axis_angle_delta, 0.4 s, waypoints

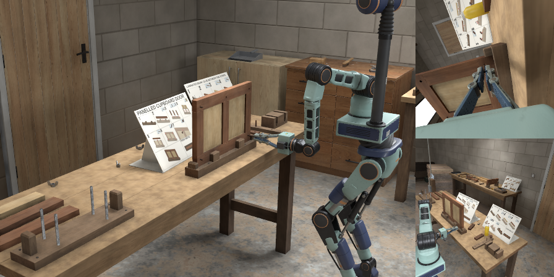R 427 340 72, 100 2 0, 0 0 -100, 6. Base. Camera -825 2538 905, 55 -77 -32, -82 -58 0

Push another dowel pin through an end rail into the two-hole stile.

position: 1.6 -0.1 -0.1; rotation: 0.91 0.41 0.05 0.7; gripper: 0.0
base: 0.0 -0.1 0.0
